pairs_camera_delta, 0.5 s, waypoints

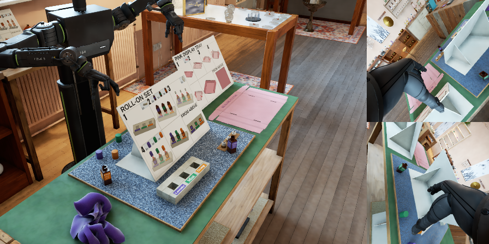R -319 -110 1350, 14 94 31, 98 -18 9, 81, tips 13 -11 103, 20 89 104, 5 90 105, -9 34 55, -18 33 50. L -43 -387 1515, 0 85 52, -71 -37 59, 60, tips 13 11 103, 13 -88 104, 5 -37 62, -8 -34 56, -18 -33 50. Base. Camera 1678, 0 -85 -52

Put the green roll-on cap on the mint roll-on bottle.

R: position x=-27 y=+0 z=+30 rotation rx=+13.5 ry=-0.3 rz=+9.0 thumb thumb_x=+0 thumb_y=+0 thumb_z=+0 index index_x=+0 index_y=+0 index_z=+0 ring ring_x=+0 ring_y=+0 ring_z=+1 little little_x=+0 little_y=+0 little_z=+1 | L: position x=+0 y=+0 z=+0 grip=+1 thumb thumb_x=+0 thumb_y=+0 thumb_z=+0 index index_x=+0 index_y=-1 index_z=+0 middle middle_x=+0 middle_y=+0 middle_z=+0 ring ring_x=+0 ring_y=+0 ring_z=+0 little little_x=+0 little_y=+0 little_z=+0 | base forward=+0 left=+0 turn_left=+0.0
